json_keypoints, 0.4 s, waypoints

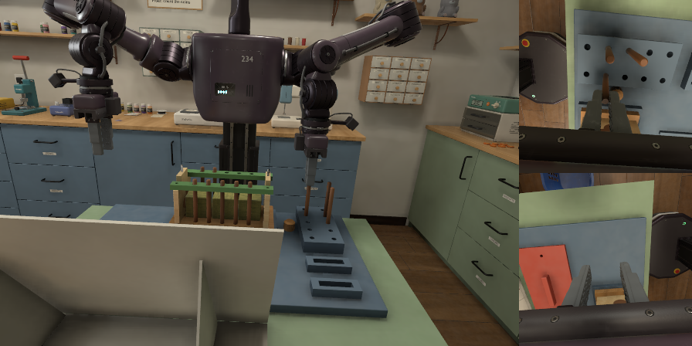R 460 -276 214, 0 0 -100, -100 0 0, 36. L 423 214 145, 0 0 -100, 100 0 0, 9. Base. Camera 1146 89 409, -94 0 -33, -2 100 5
{"right": {"points": [459.9, -275.5, 333.6, 488.2, -275.5, 213.7, 431.8, -275.5, 213.6]}, "left": {"points": [422.7, 213.9, 265.3, 436.8, 214.3, 145.3, 408.2, 214.4, 145.3]}, "base": [0.0, 0.0, 0.000]}

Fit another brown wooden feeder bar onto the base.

{"right": {"points": [459.7, -275.2, 333.8, 488.1, -275.2, 213.8, 431.7, -275.3, 213.7]}, "left": {"points": [421.3, 199.1, 354.7, 431.3, 199.5, 234.7, 411.3, 199.5, 234.7]}, "base": [0.0, 0.1, 0.000]}
